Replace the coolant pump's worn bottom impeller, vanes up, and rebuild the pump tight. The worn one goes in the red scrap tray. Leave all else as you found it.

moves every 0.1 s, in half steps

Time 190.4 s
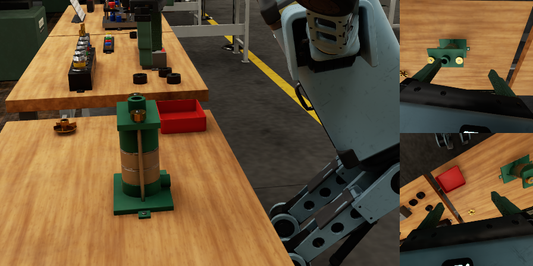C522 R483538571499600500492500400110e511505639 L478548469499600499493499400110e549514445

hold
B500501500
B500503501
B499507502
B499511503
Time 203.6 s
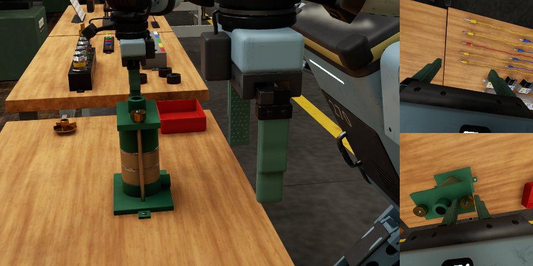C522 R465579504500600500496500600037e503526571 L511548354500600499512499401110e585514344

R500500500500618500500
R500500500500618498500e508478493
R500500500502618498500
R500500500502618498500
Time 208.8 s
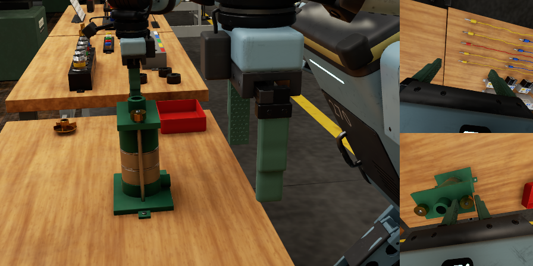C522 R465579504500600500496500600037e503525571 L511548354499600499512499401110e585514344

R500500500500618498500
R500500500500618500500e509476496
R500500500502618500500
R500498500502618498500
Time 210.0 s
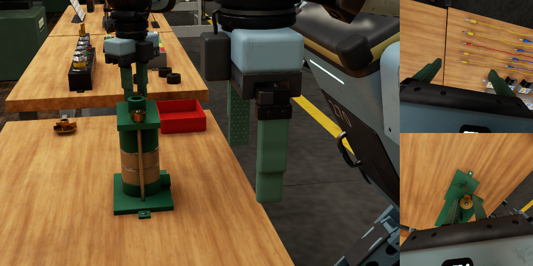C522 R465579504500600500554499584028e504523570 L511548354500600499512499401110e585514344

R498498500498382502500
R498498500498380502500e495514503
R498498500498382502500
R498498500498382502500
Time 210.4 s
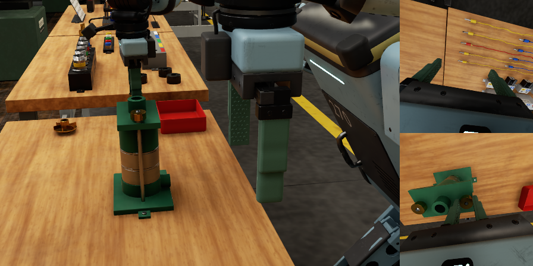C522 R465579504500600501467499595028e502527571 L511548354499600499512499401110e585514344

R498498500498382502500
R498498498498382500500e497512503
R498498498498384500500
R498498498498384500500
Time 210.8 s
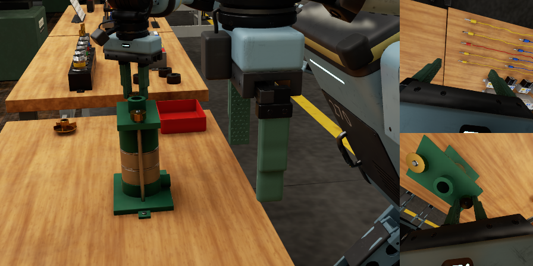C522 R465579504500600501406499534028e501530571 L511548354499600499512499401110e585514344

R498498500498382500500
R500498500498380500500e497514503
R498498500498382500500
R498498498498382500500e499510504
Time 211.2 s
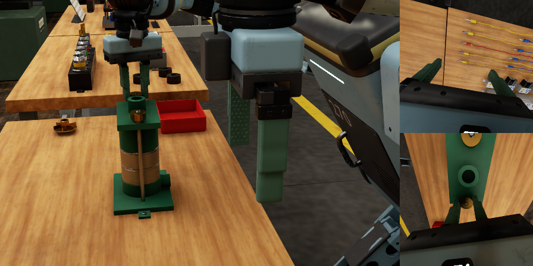C522 R465579504500600501415500448028e500534571 L511548354499600499512499401110e585514344

R498498498498382500500
R498498498498382500500
R498498500498382500500e498512502
R498498500498382500500
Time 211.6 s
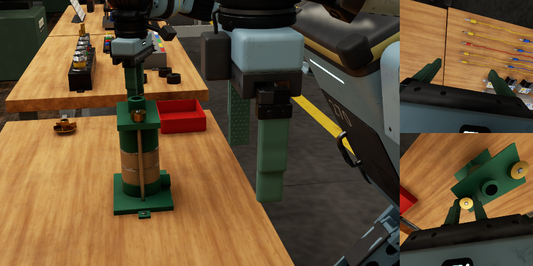C522 R465579504500600500487500401028e499536571 L511548354499600499512499401110e585514344

R498498500498380500500
R498498498498390500500e498504498
R498498498498430500500
hold
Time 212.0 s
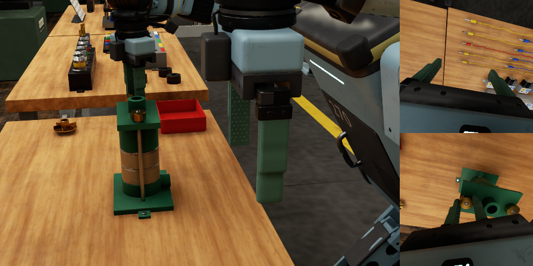C522 R465579504500600501557500418028e499538571 L511548354500600499512499401110e585514344

hold
hold
R500500500500500500500
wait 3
R498500498498550500510e508472502
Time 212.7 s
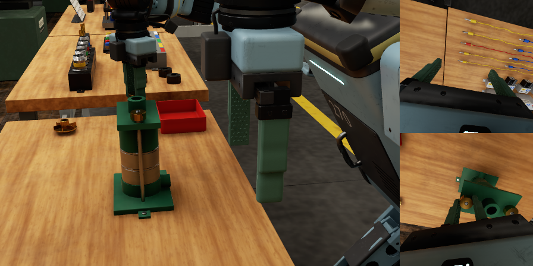C522 R465579504500600501559500419028e499538571 L511548354499600499512499401110e585514344

R498498498498600500509
R498498500500618500500
R498498500500620500500
R500498500500620500500e506482501
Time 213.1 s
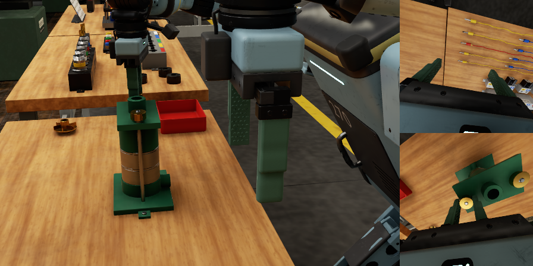C522 R465579504500600500482500402028e500533572 L511548354499600499512499401110e585514344

R498498500500618500500
R500498498500618500500
R500500500500616498500e505482497
R500500500500614498500
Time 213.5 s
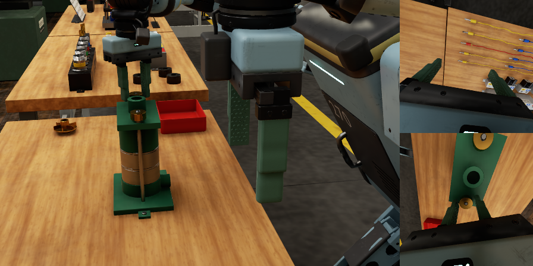C522 R465579504500600500412500453037e502529571 L511548354499600499512499401110e585514344

R500500500502610500500
R502502500502612500500
R500500500500614500500
R500500500500618500500
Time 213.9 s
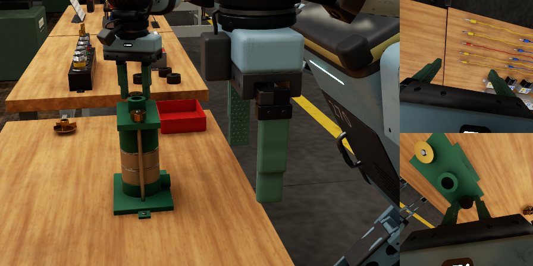C522 R465579504500600500407500536037e502527571 L511548354499600499512499401110e585514344

R500500500500618498500
R500500500500618498500
R500500500500618500500e507478495
R500500500502616500500
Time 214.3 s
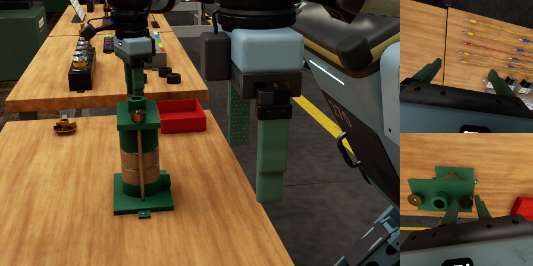C522 R465579504500600500470500595037e504523570 L511548354499600499512499401110e585514344

R500500500502618500500
R500500500500618500500
R500500500500618500500e510476494
R500500500500618498500
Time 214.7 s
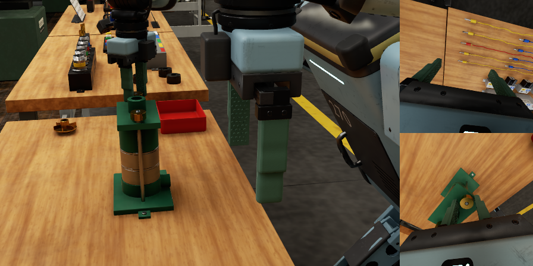C522 R465579504500600500556500583037e505519569 L511548354500600499512499401110e585514344

R500500500500616498500
R500500500502618498500e511474488
R500500500502610500487
R500498500500538500500e497508503
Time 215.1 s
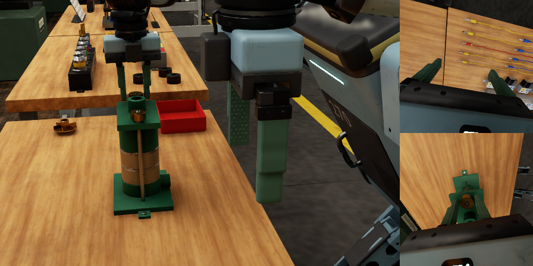C522 R465579504500600500599500511032e507513567 L511548354500600499512499401110e585514344

R502500500498444500500
R500500500498394500492
R500500500500382500500
R498500500500382502500
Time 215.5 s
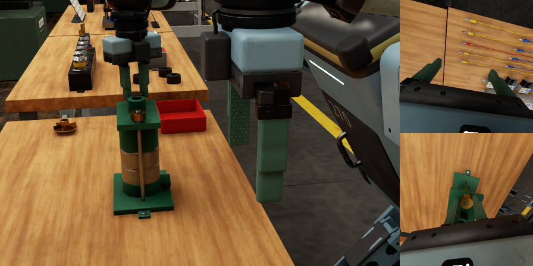C522 R465579504500600500574499567028e505520569 L511548354499600499512499401110e585514344

R498500500498382502504e492520507
R498500500498382502500
R498500500498380502500
R498500500498382502500e495516505
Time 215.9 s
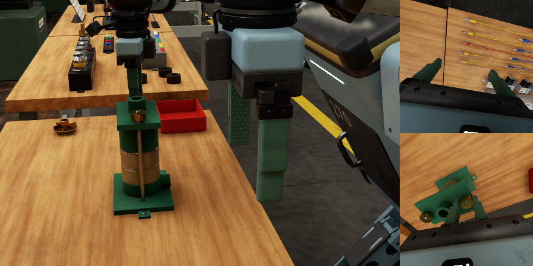C522 R465579504500600501494499600028e503525570 L511548354499600499512499401110e585514344

R498500500498382502500
R498498500498382502500
R498498498498382500500
R498498498498384500500e500504502
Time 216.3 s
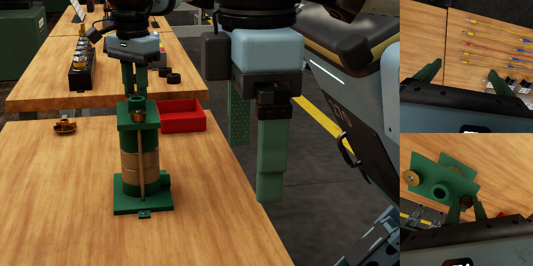C522 R465579504500600501418499558028e502529571 L511548354499600499512499401110e585514344

R498498498496390499500
R498498498498388500500e499508504
R498498498498386500500
R498498498498384500500
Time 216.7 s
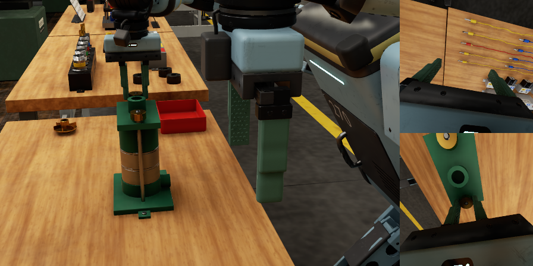C522 R465579504500600501403500477028e501530571 L511548354499600499512499401110e585514344

R498498498498382500500e496514501
R500498498498382500500
R500498498498382500500
R500498498498382500500e498512502
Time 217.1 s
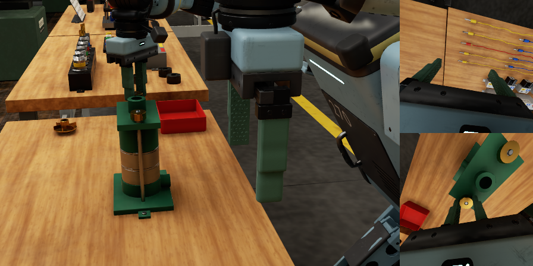C522 R465579504500600501457500410028e500534571 L511548354499600499512499401110e585514344

R500498498498382500500
R500498498498382500500
R500498498498382500500e497508497
R500498498498412500500
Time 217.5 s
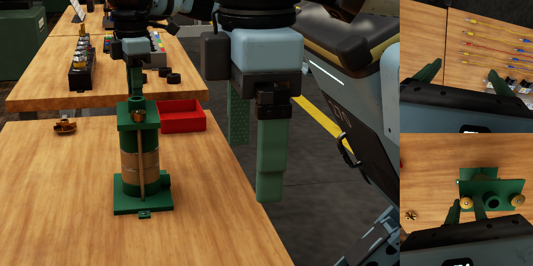C522 R465579504500600501544500410028e499536571 L511548354499600499512499401110e585514344

R500498500498460500500
hold
hold
R500498500498550500510
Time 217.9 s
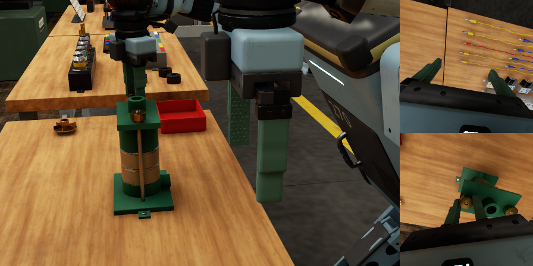C522 R465579504500600501559500419028e499536571 L511548354499600499512499401110e585514344

R500498500498600500509
R500500500500616498500e504486501
R500500500500618498500
R500500498500618500500
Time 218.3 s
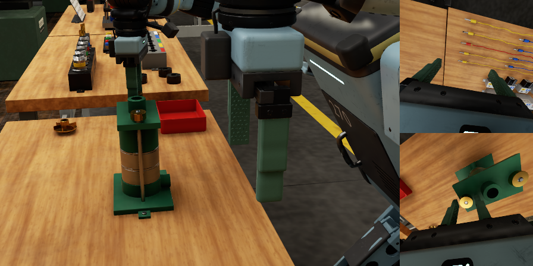C522 R465578504500600500482500402037e500534571 L511548354499600499512499401110e585514344

R500502500500620500500e504488501
R500500500500618500500
R500500500500618498500e506480499
R502500500500618498500
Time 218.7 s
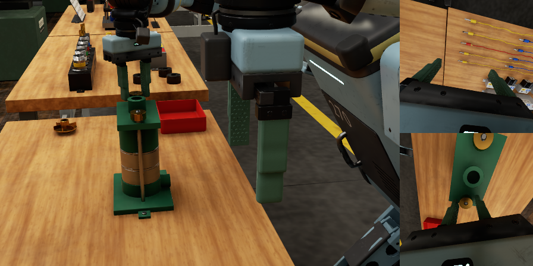C522 R465579504500600500412500453037e501531571 L511548354500600499512499401110e585514344

R500498500502618500500
R500500500500618500500
R500500500500618500500e506482499
R500502500500618498500
